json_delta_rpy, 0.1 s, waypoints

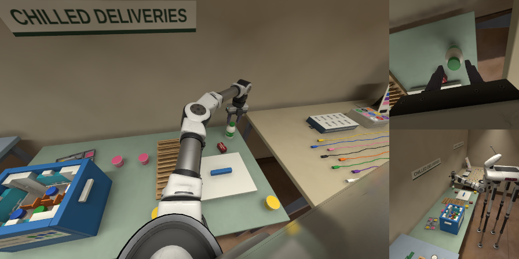R 717 -488 138, 0 1 -100, -22 -98 -1, 51. Base. Camera 245 -32 660, 66 -28 -70, -39 -92 0

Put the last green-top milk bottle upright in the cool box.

{"arm": {"position": {"x": 0.8, "y": -0.6, "z": -9.8}, "rotation": {"roll": 0.0, "pitch": 0.4, "yaw": -0.1}}, "base": {"forward": 0.1, "left": -0.5, "turn_left": 0.0}}
